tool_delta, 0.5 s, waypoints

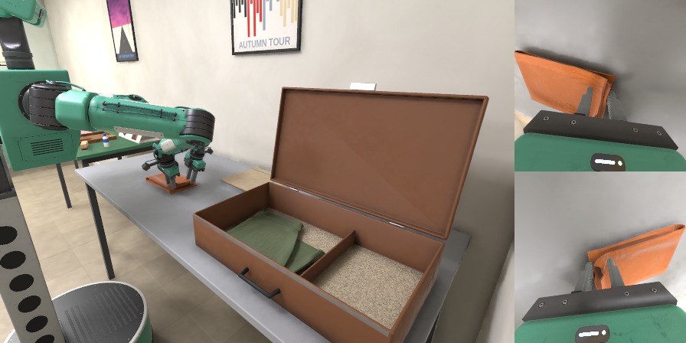R -407 500 1194, -7 94 34, -71 -29 64, 28. L -335 504 1267, -34 94 8, 67 30 -68, 29. Base. Camera 1345, 0 35 94, 100 1 0

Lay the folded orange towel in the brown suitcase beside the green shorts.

R497485479527501497507 L498516482473499503506 B500500500
